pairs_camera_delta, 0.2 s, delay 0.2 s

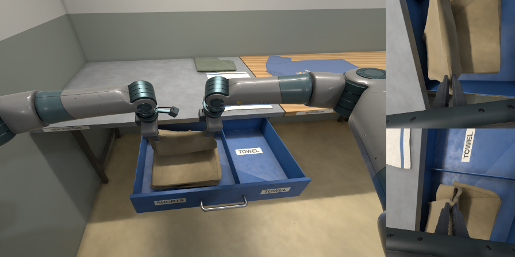R 59 17 729, -4 46 89, 10 88 -45, 8. L -149 33 712, -4 46 89, 10 89 -45, 9. Base. Head -7 41. Camera 1304, 0 -75 -66

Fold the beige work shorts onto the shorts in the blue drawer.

R: position x=+5 y=+62 z=-3 rotation rx=+0.9 ry=+0.0 rz=+0.1 grip=-1 | L: position x=+4 y=+61 z=-3 rotation rx=+0.6 ry=-0.3 rz=+0.4 grip=-2 | base forward=+0 left=+0 turn_left=+0.0
